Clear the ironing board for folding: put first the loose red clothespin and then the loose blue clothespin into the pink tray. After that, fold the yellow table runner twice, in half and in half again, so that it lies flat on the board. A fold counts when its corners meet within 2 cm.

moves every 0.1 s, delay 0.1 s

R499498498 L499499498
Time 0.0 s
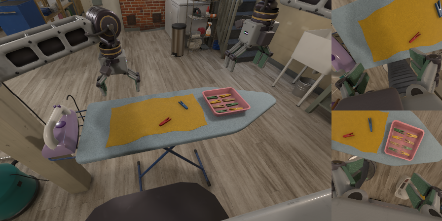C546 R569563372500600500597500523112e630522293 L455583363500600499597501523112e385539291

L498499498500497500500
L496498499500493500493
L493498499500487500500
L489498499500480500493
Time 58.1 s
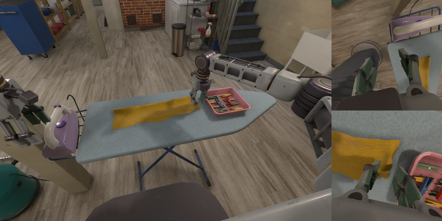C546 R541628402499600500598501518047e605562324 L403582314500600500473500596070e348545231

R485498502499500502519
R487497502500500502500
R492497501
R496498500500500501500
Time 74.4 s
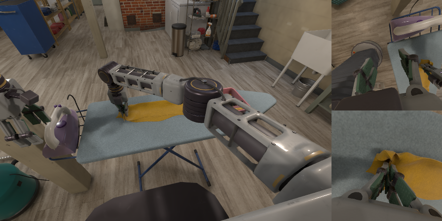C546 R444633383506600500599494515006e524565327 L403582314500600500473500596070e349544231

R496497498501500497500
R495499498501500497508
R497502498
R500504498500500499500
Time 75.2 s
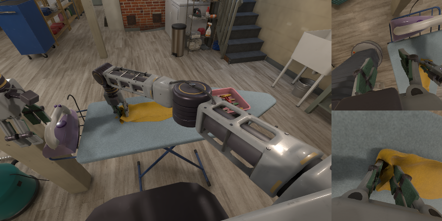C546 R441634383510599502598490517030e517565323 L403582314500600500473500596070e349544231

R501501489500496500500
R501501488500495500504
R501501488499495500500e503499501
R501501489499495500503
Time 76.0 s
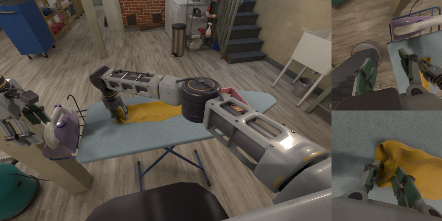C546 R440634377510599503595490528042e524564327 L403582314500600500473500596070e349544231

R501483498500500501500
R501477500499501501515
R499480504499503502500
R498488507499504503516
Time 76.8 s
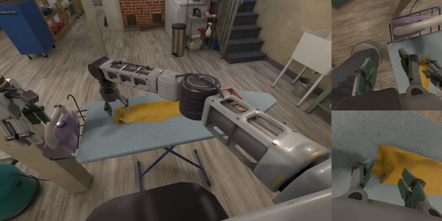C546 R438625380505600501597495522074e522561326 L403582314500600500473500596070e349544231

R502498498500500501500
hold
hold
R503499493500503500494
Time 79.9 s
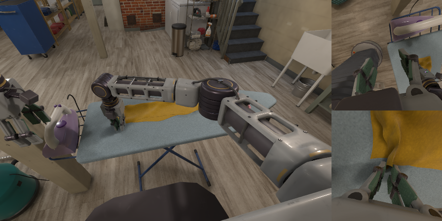C546 R442634362500600500600500496015e538568332 L403582314500600500473500596070e349544231

hold
hold
R502500499499500500495
hold
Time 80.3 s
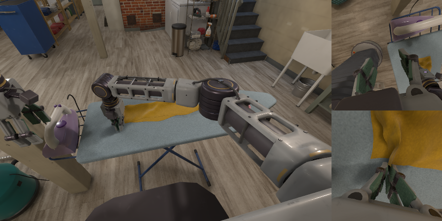C546 R442634362500600500600500496005e538568332 L403582314500600500473500596070e349544231

hold
R502501500500500500500
R501500500
R501499499500501500500
R499495499500504500500
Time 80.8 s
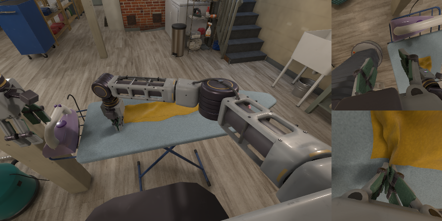C546 R441634362500600500600500496002e538568332 L403582314500600500473500596070e349544231

R496490499500509500500
R494487499500510500500
R494487498500509501500
R497490499500506501500
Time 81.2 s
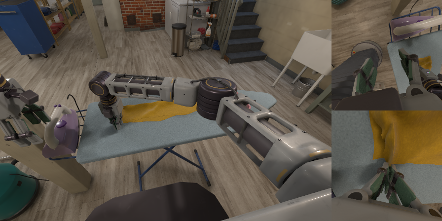C546 R440631361500600500599500486002e536567331 L403582314500600500473500596070e349544231

R500494499500503500500
hold
hold
hold
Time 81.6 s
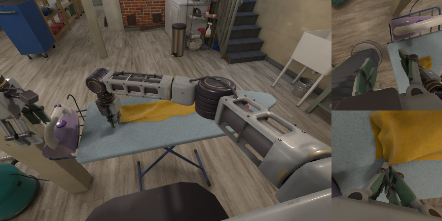C546 R439629361500600500598500481002e535566331 L403581314500600500473500596070e349544231

R501499500501498506500
R501500500501496512500e523505505
R502502501502494519500
R502503500503492524500
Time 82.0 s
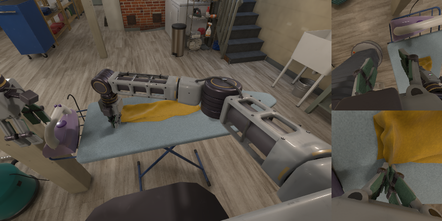C546 R439630362489599501598511485002e540567332 L403582314500600500473500596070e349544231

R502504500503493527500
R500504500503495529500
R499505500503497528500
R499505499502499526510e538528488
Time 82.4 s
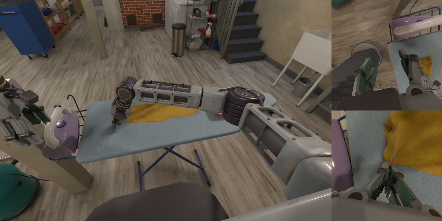C546 R438632362452588503588548495002e560577333 L403582314500600500473500596070e349544231

R500501500501500519508
R501500499500500510513
R501496497
R501494494500500500508
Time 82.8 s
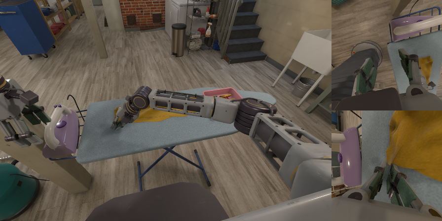C546 R438632362434575503575566496017e572585329 L403582314500600500473500596070e349544231

R501494488500500497500
R501492483500500494510
R502485485499500488500
R502479492499500482516
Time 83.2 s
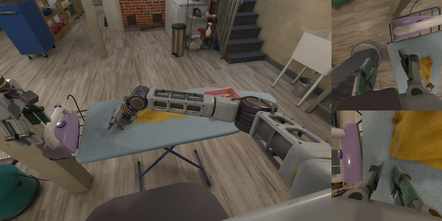C546 R438630357439579503579561496030e572584330 L403582314500600500473500596070e349544231

R503477501500498478500
R505480509500496476518
R509488520501492477500
R512498527502489479516e461476502
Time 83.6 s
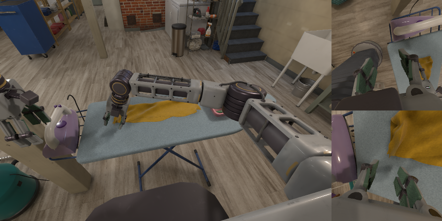C546 R439622359466594502594534499056e559572334 L403582314500600500473500596070e349544231

R514504531502487481500
R513504531501487482510
R510503524500489485500
R507502516500492489500
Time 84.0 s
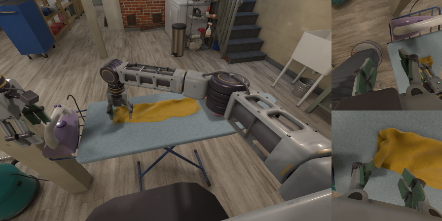C546 R444624373495600499598505519074e540563333 L403582314500600500473500596070e349544231

R505500508
L502498499
R503499500501500500500
R502499499
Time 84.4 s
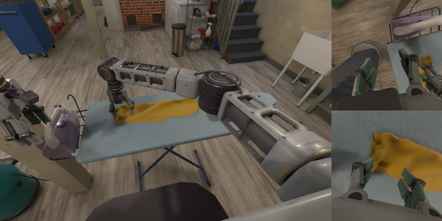C546 R446625375500600500597500522074e537562332 L403582314500600500473500596070e349544231

hold
hold
R500499499
R500499499
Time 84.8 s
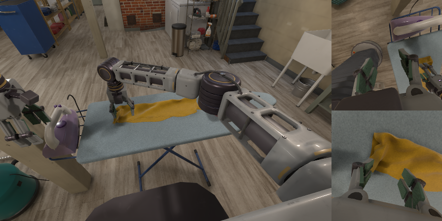C546 R445625375500600500597500522074e537562332 L403582314500600500473500596070e349544231

hold
hold
R512497501
R525495504
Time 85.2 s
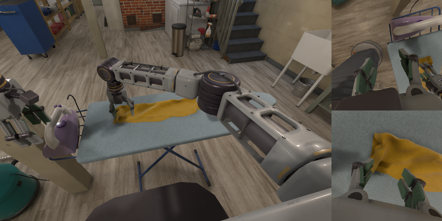C546 R445625375500600500597500522074e537562332 L403582314500600500473500596070e349544231

R540492508e533497508
R549490511e542495507
R554490512e545496505
R555492512e544498502
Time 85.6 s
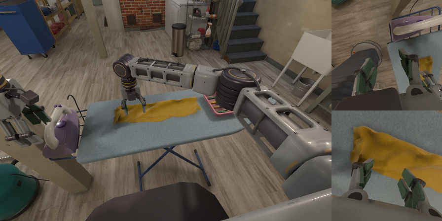C546 R465622380500600500597500522074e556561336 L403582314500600500473500596070e349544231

R556494512e542499500
R558498513e543500497
R559501513e542499495
R558502513
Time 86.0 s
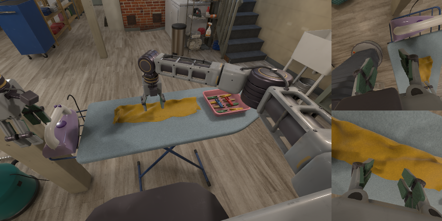C546 R488621385500600500597500522074e576560334 L403582314500600500473500596070e349544231

R559503513
R557503512
R549508511
R540515508
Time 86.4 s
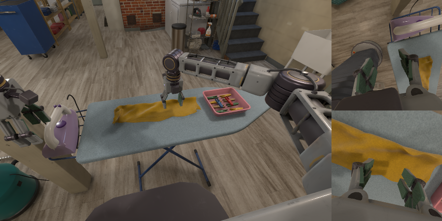C546 R509623390500600500597500522074e589561331 L403581314500600500473500596070e348544231

R531520506e513505494
R524522505e509505495
R514519503
R507516500
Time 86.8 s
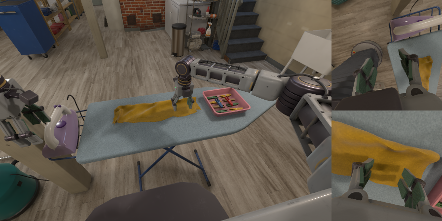C546 R521632394500600500597500522074e597563328 L403582314500600500473500596070e348544231

R503509500
R504504502
R507501505
R509501508
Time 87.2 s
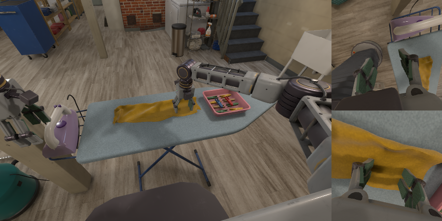C546 R522635395500600500597500522074e597565328 L403582314500600500473500596070e349544231

R511501509
R511501510
R512501510
R511501509
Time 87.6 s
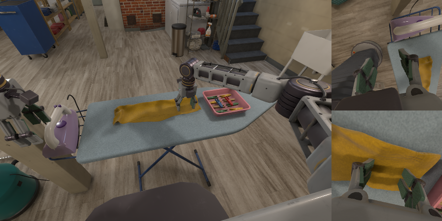C546 R526635399500600500597500523074e597565328 L403582314500600500473500596070e348544231

R509500506
R507497504
R505490502
R505481501500500500506
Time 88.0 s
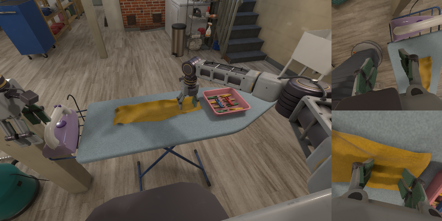C546 R529635401500600500597500522074e597565327 L403582314500600500473500596070e348544231

R509475499
R515476499500500500510e508490497
R516480499e508489497
R513486499e506494497
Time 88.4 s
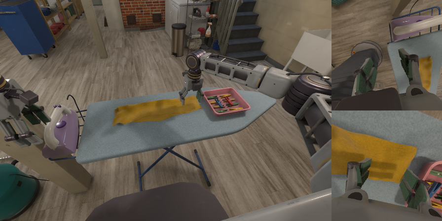C546 R534625401500600500597500522084e601560326 L403582314500600500473500596070e348544231

R508493499
hold
hold
hold
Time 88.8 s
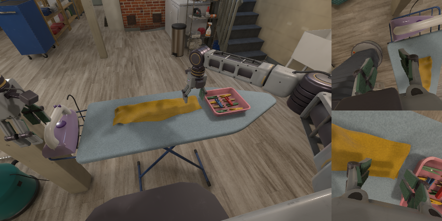C546 R535624401500600500597500522084e602560325 L403582314500600500473500596070e348544231

L508504509500500500496
L516509521500500500488
L525516534500501500500
L530521544500502500492
